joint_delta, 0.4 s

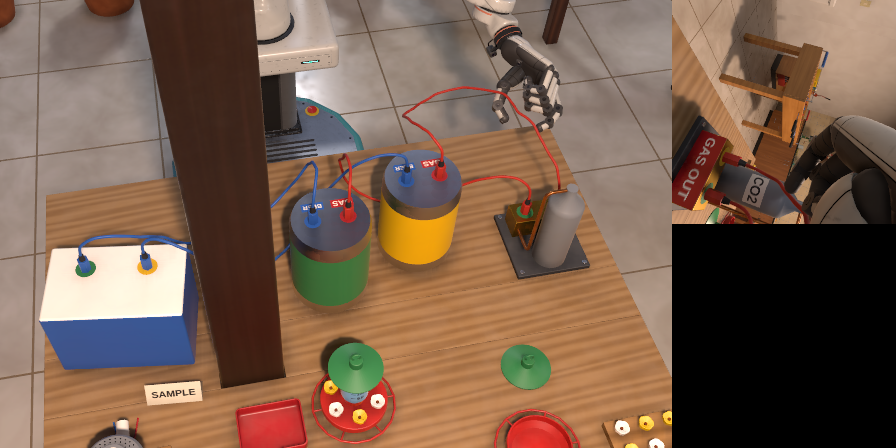R joints -61 38 92 -116 58 37, 605 520 204, 80 -46 -40, 50 87 1, 38, tips 21 26 165, 21 107 167, 9 62 105, -14 57 93, -30 55 85. Torso joints 459. Base. Camera 1821 -163 1563, -59 13 -79, 19 98 1

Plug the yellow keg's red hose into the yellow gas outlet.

R473515490509525494499t500500500i500500500m500500500r500500499l501500500 B500500500
